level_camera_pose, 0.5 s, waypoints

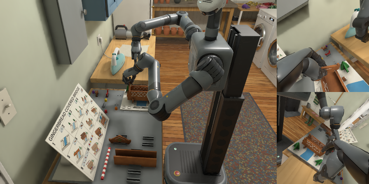R -9 630 1316, 0 100 0, -9 0 -100, 75, tips 17 1 124, 28 92 125, 6 93 125, -13 40 67. L -62 701 1145, 1 99 16, 100 0 -8, 2, tips 17 -37 123, 24 -56 125, 6 -56 124, -14 -42 56. Base. Camera 1638, 0 56 83, 100 1 0
R498658579500600500491500400075t500500500i500500500m500500500r500500500 L484675536501599516600500492002t500500500i500500500m500500500r500500500 B500500500

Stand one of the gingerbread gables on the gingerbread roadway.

L484678536501599516600500492000t502489496i499507497m500504498
